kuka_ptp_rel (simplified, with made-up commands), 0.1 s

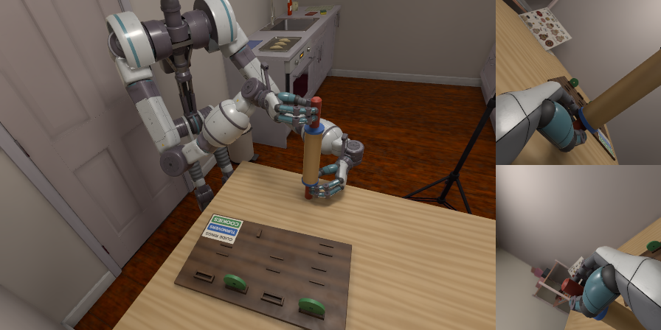R joints 39 3 -46 116 -42 -72 136, 699 123 382, 82 57 -2, 57 -82 -1, 27, tips 23 34 153, 34 81 155, 10 81 155. L joints 35 19 -7 65 105 -76 -4, 701 137 69, -37 -92 -11, -93 37 0, 23, tips 21 -36 153, 29 -80 155, 6 -80 155. Torso joints 553. Base. Camera 1195 -381 773, -68 36 -64, 55 83 -11

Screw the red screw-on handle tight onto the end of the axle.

R: GRIP(27.8)
R: SET_thumb({thumb_x 0.4, thumb_y -1.5, thumb_z -0.6})
R: SET_index({index_x 0.1, index_y 1.5, index_z 0.2})
R: SET_middle({middle_x -0.1, middle_y 1.7, middle_z 0.4})
L: GRIP(8.3)
